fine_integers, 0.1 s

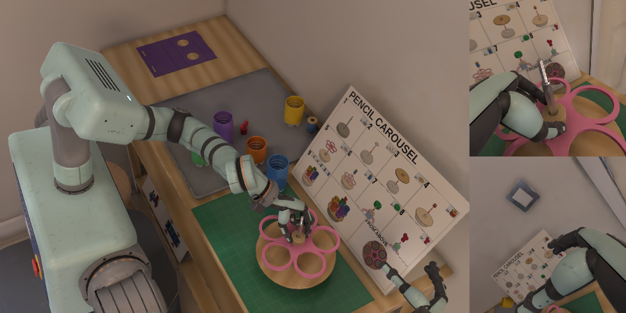R 495 -403 367, 24 97 -7, 90 -25 -37, 81, tips 13 -10 103, 18 89 104, 3 90 105. L 471 -143 113, -5 -54 -84, -99 14 -3, 15, tips 13 -20 104, 13 -58 105, 6 -38 53. Base. Camera 49 -641 1116, 30 58 -75, 89 -45 1
49465,-40272,36716,-15610,-8001,-10831,8060,1260,-1035,10330,1784,8898,10428,339,8962,10529,47118,-14250,11301,17427,-20223,5466,1494,1266,-2030,10426,1290,-5800,10518,568,-3768,5273,0,0,0

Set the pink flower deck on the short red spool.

49464,-40261,36721,-15613,-8003,-10831,8060,1258,-1031,10331,1785,8896,10429,337,8961,10529,47060,-14251,11258,17430,-20225,5443,30,1317,-2979,10176,1390,-4750,10218,570,-3770,5264,-4,2,0
